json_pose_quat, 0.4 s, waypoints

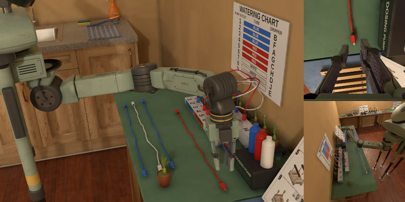R 634 -515 93, 3 -6 -100, 94 -33 5, 24. Base. Camera 134 -1215 720, 34 83 -44, 91 -41 -6
{"arm": {"position": [0.634, -0.515, 0.093], "rotation": [0.034, 0.814, 0.580, -0.003], "gripper": 0.024}, "base": [0.000, 0.000, 0.000]}

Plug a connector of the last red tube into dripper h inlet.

{"arm": {"position": [0.633, -0.525, 0.085], "rotation": [0.032, 0.797, 0.602, -0.042]}}
